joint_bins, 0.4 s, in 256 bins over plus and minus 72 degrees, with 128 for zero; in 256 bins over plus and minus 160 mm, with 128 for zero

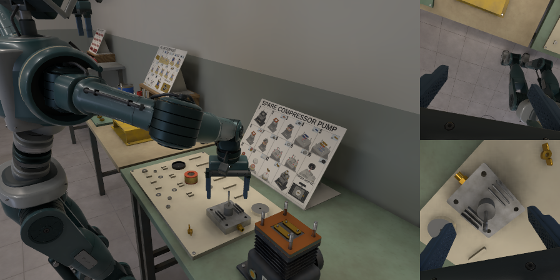R joints 81 72 -105 102 -98 68 -22, 406 -384 94, -1 0 -100, -81 58 1, 99. L joints 20 136 2 106 139 -100 12, 283 396 512, 0 0 -100, 0 -100 0, 110. Torso joints 438. Base. Camera -95 -960 605, 55 73 -40, 80 -60 0

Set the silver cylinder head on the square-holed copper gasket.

126 127 128 126 128 126 127 98 128 128 128 128 128 128 128 255 128 128 128 128
